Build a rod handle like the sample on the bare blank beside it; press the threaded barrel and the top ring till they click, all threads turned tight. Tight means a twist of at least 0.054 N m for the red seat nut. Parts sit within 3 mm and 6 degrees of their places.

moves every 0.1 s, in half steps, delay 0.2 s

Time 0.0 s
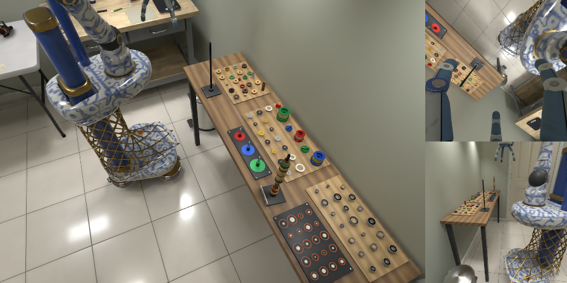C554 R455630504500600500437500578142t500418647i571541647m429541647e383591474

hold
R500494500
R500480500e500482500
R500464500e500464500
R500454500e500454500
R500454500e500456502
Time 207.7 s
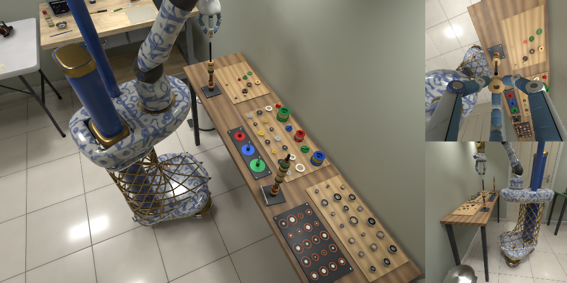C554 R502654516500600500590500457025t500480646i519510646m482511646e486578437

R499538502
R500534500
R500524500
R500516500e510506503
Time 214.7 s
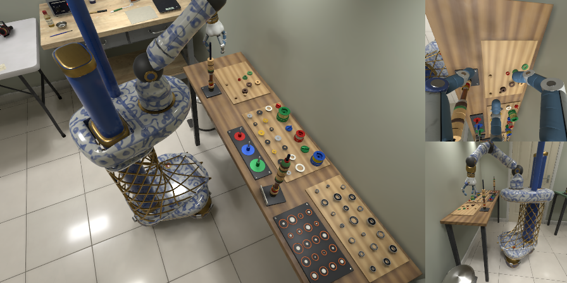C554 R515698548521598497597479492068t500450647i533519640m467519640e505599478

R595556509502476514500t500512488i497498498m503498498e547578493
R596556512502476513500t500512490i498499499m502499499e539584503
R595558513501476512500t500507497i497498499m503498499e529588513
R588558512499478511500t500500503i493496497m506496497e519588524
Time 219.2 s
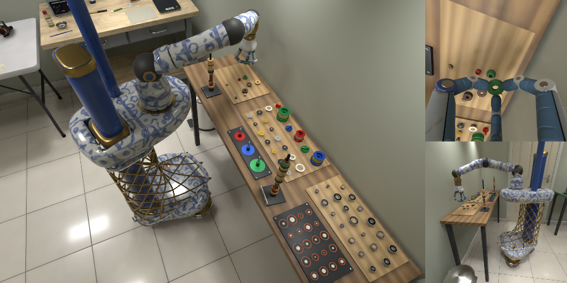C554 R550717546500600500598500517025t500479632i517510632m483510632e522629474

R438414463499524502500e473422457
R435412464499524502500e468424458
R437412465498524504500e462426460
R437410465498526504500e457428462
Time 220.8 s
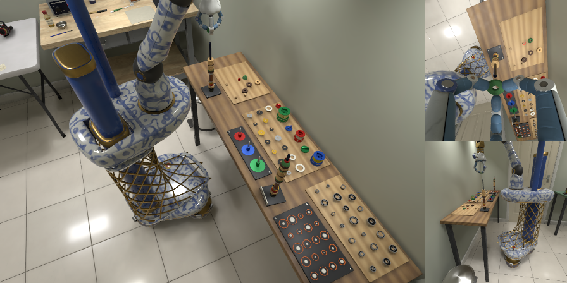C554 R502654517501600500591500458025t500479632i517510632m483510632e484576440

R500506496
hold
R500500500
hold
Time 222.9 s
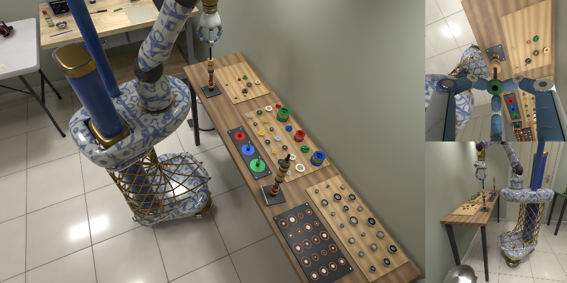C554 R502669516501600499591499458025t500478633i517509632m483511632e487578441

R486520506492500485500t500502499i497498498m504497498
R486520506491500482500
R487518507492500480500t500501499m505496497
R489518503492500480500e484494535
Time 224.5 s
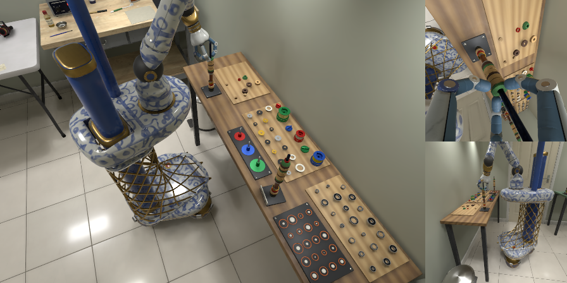C554 R500690517540590481581456462028t500481631i520512634m480513634e484579469

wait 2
Rt500499501i494496497m506496497
Rt500491508i502501505m498501505
Rt500474516i522512515m479512515
Rt500449515i541523514m459523514
Rt500449507i542524507m459523507
R500500500
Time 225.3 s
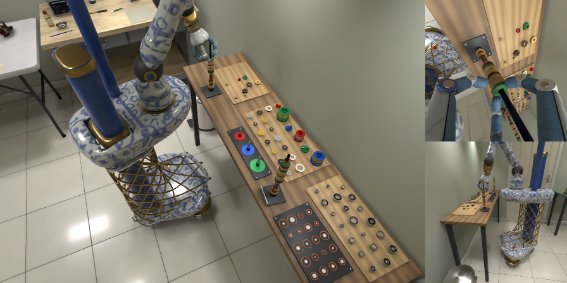C554 R500690517540590481582456462043t500471640i525515641m474515641e484579469

Rt500484497i515509497m485508497
Ri508504498m492505498
Rm495503499
hold
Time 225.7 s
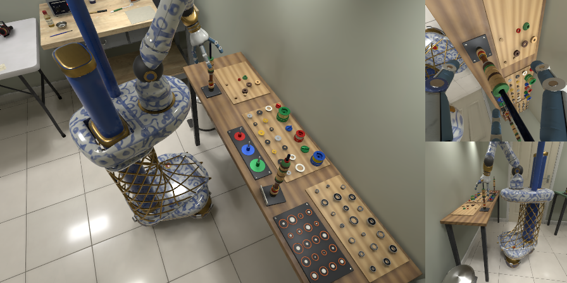C554 R500690517540590481582456462136t500422647i565538648m435537648e484579470

R495498502t500508501i497498500m504498500e505504498
R485496508t500515500i491495500m509495500
R474494516i490495500m510494500
R464488531t500508499i491495499m509495499
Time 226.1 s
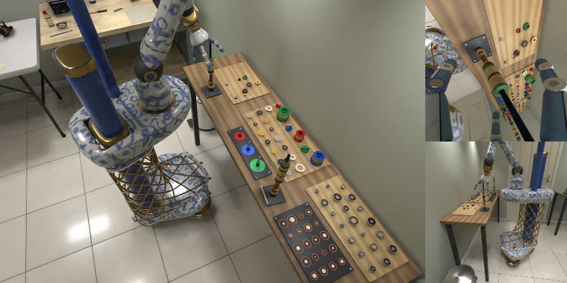C554 R499690518540590481582456462142t500420647i570540647m430541647e485579469

R466482548501500503500t500505500i491495499m509495499
R482476569503500506500i491495499m509494499
R506478584504498509500t500504500i490494500m510494500e529528531
R540490584506496514500t500505500i489493500m511493500e548540525
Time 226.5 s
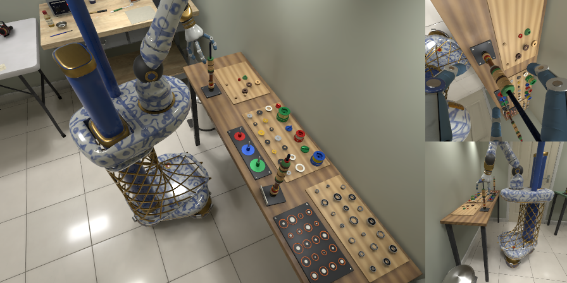C554 R493687524539590482582457462116t500434646i557533647m443533647e484580474

R569508570507494517500t500507500i489493500m511494500e555544511
R591528537509492518500t500508500i489494500m511494500e560542489
R600542507510490519500t500509500i489494500m511494500e564540468
R601552483510488516500t500509500i489494500m510494500e563540456
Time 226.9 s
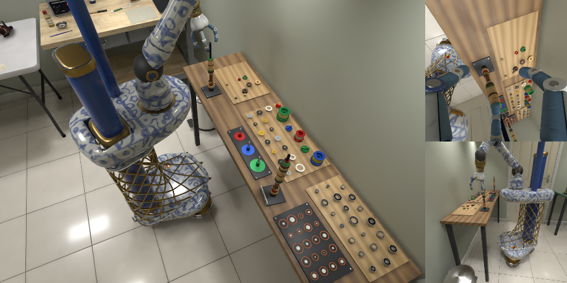C554 R500685541531594485586466462092t500441647i545526646m455526646e492588479

R599556471508488515500t500508500i490494500m510494500e561542453
R597556465508490515500t500510500i490494500m510494500e557546451
R595556464508490515500t500512500i495497500m505497500e555552452
R595556466508490515500t500512500i496498500m504498500e553560455
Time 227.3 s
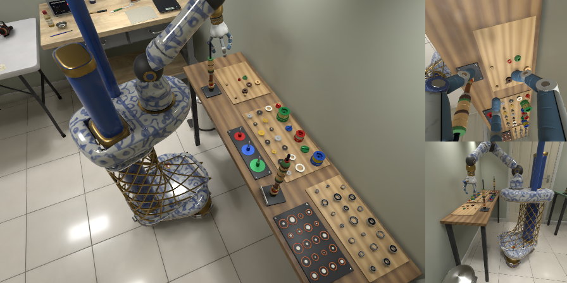C554 R520696539519598492593480468066t500452647i532519646m468519646e506597472

R594556468506492514500t500512500i497498500m503498500e549566462
R590558470504492513500t500501500e544572471
R579558474502492513500t500504499i491495498m508495498
R559556477503496508500t500504500i499500500m501500500
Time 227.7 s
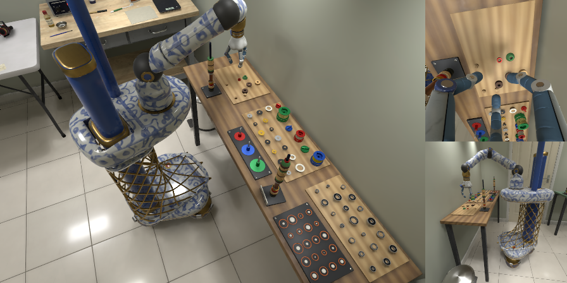C554 R540708532507600498596493474047t500466647i526515646m474515646e517610463

R539552477503498504500t500504499i497499499m503499499
R520542479t500500501i503502501m497502501
R508532484t500501500
R502522488t500502500m498501501
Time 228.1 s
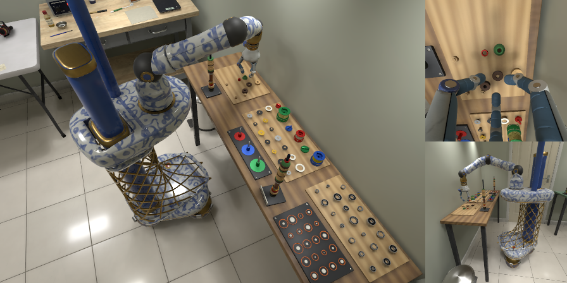C554 R552718527500600499597500477037t500470646i522513646m478513646e523622460

R501512494
hold
hold
R500516500e505516498
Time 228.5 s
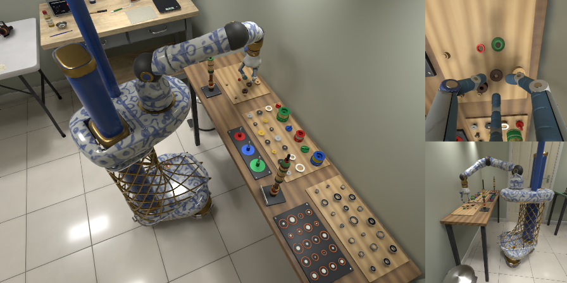C554 R554725524500600500597500477040t500472646i524514646m476514647e524625459

R501532498
R503540499
R500538500
R500530500
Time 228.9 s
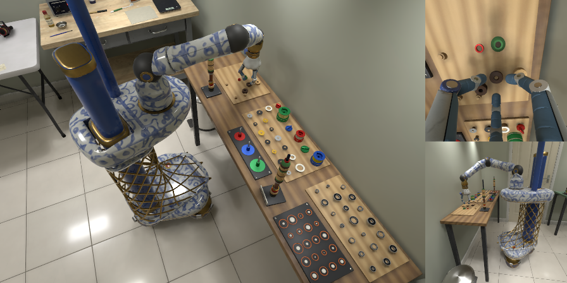C554 R554728524500600500597500477040t500472646i524514646m476514647e525627459

R500520500
R500510500
hold
R500500500
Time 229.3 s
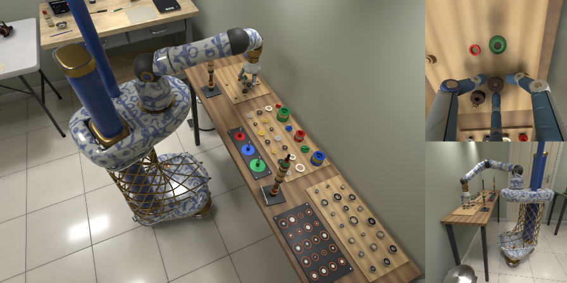C554 R555734524500600500597500477040t500472646i524514646m476514647e526631460

hold
Rt500502500i498499500m502498500
Rt500508500i493496500m507496500
Rt500511500i490494500m510494500
Rt500511500i490494500m511494500
Rt500500499i499499499m502499498
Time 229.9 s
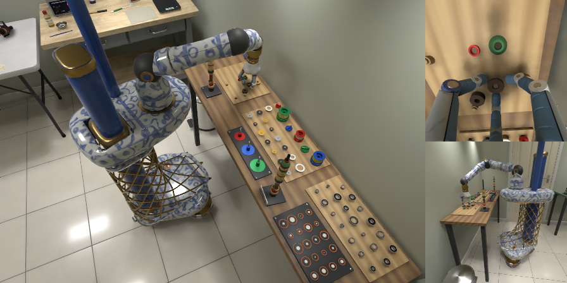C554 R555735524500600500597500477035t500475646i522513647m478513647e526631460

Rt500503497i495497496m507496495
Rt500508495i490494493m512493492
Rt500511495i487493493m514491493
Rm513492494
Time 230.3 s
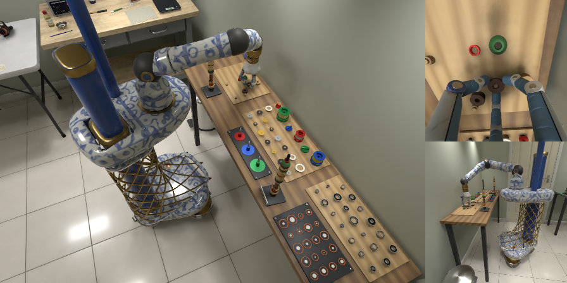C554 R555735524500600500597500477027t500478647i519510647m481511647e526631460

R500498500
R500486500
R500472500
R496456500
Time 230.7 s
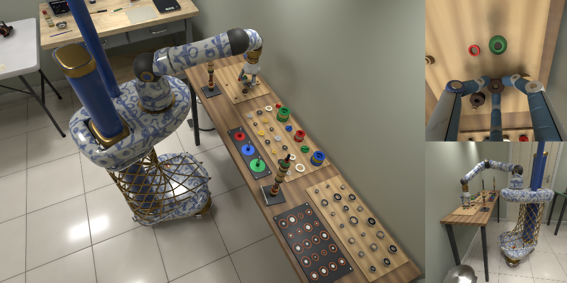C554 R555735524500600500597500477025t500479646i518510646m482511646e526631460

R491444500e492468485
R479432498499502502500
R468424497499504502500i489494495m512490493
R454416496500506500500
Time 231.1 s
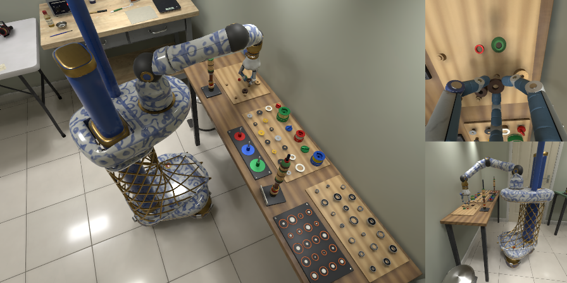C554 R554727524500600500597500477025t500479646i517510646m482511646e524626458

R445412496500506500500e472432476
R442412494499506502500e469436477
R440414494499506502500e464436479
R437414494499508502500e459436479
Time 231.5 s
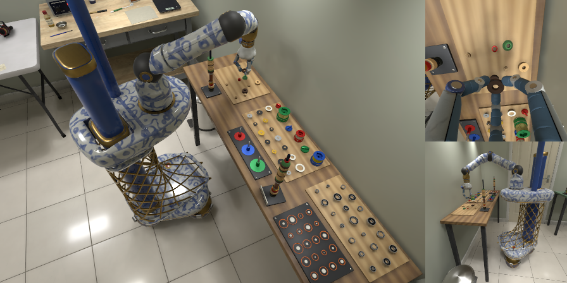C554 R545710523501600500597499474025t500479646i517510646m482510646e519612454

R437412494499508502500e457438480
R440412494499508502500e453442482
R441412496499508502500e450444483
R441412496499508502500e450448483
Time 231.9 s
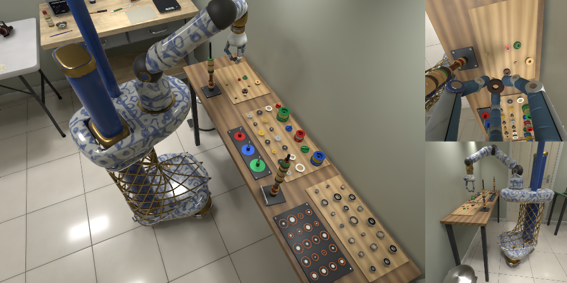C554 R532691522501600500595499469025t500479646i517510646m481510646e511598450

R441412496501506503500
R442412494501506503500
R441412496499508502500e444458486
R441418496499508502500
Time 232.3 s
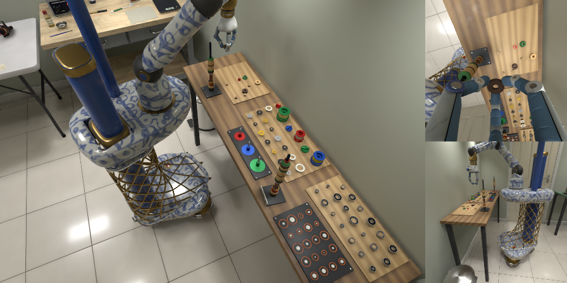C554 R521675521501600500593499464025t500479646i517510646m481510646e499586446

R446426495499506502500
R454446489498504504500
R463468485499504502500
R480496483e487496482
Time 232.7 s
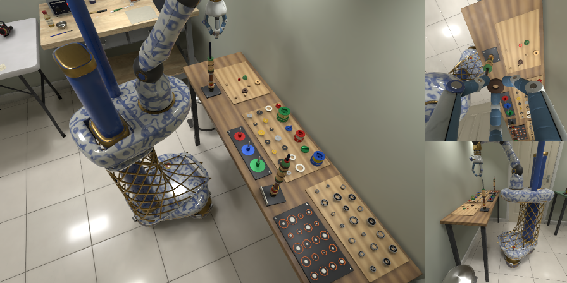C554 R507656520501600500591499459025t500479646i517510646m481509646e486577442

R492514485
R501518489i490492495m513493494
R501512494
hold
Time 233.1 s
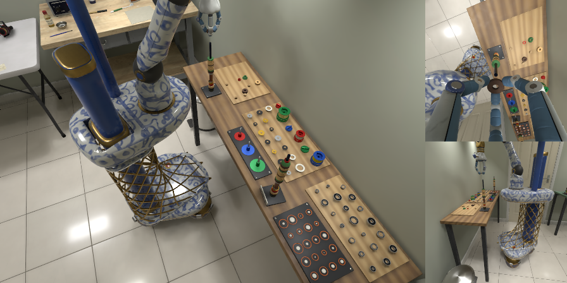C554 R502653517501600500591499458025t500479646i517511646m481509646e482576439

R500502500
hold
R500500500
R500502500
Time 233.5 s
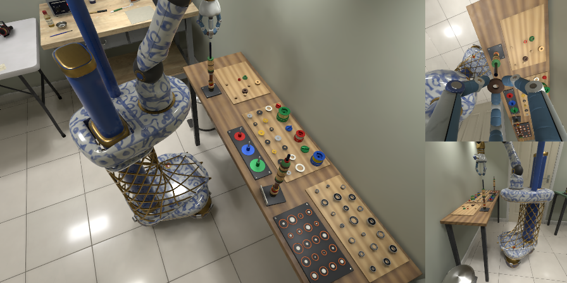C554 R502655516500600500591500458025t500479646i518510646m482510646e483576439

R502516501
R502532501
R500538500
R500536500
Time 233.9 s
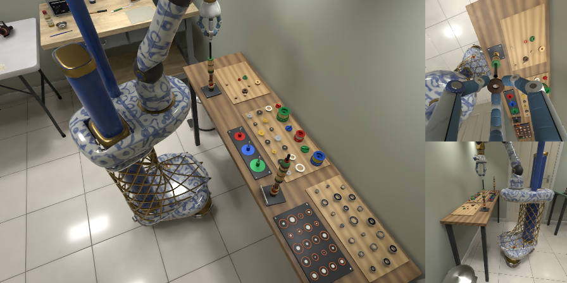C554 R502658516500600500591500458025t500479646i518510646m482510646e483576439

R500526500
R502518501
R500514500
R500510500
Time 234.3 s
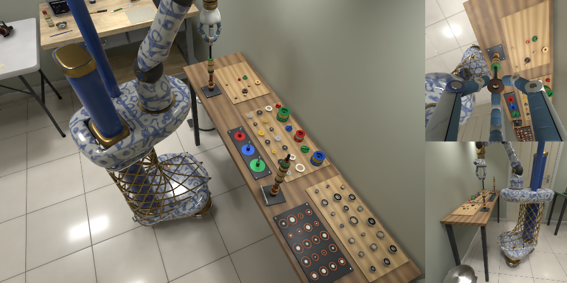C554 R502664516500600500591500458025t500479646i518510646m482510646e485577441

R500506500
hold
hold
hold
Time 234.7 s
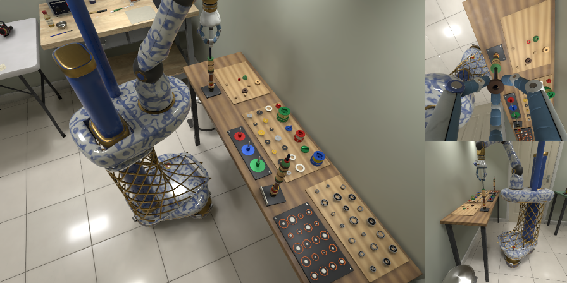C554 R502666516500600500591500458025t500479646i518509646m481509646e485577441

R499510502e508504502
R496522503497500496500e507502508
R494526503496500491500t500505498i491496496m509496496
R491524504494500486500t500503500m507497497
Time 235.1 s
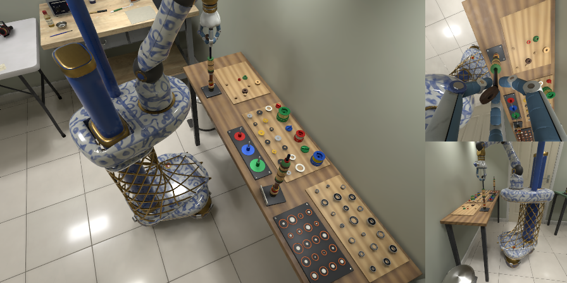C554 R502667516500600500591500458015t500484644i514506644m486507644e486577441

R490524506493500483500t500502500
R490524506491500482500i495498498
R490526506491500479500
R491526504490500477500
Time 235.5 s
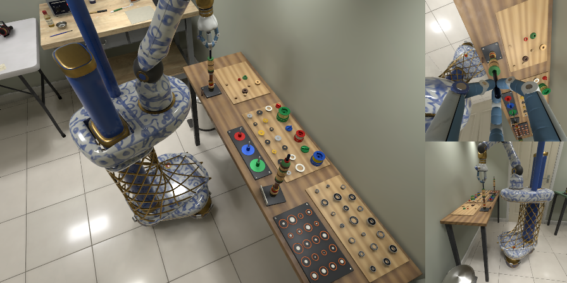C554 R501673517511599495590488458006t500490642i510504642m489507643e483575447

R492528503488500476500
R495530502488500476500
R496536503490498477500t500502500i493499498m509497497
R499540502491498479500e520518549
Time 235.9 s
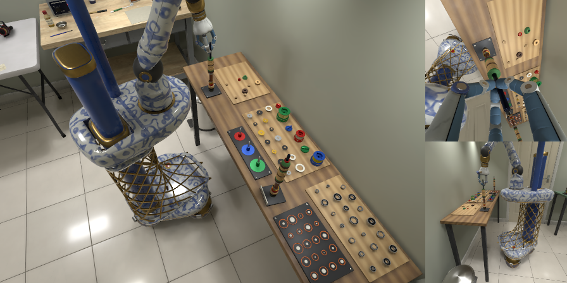C554 R500678517527595487586470459004t500490642i509503642m490503642e479574456

R500538500493500487500e525520538
R500532500e522516523
R501520498
R503496499
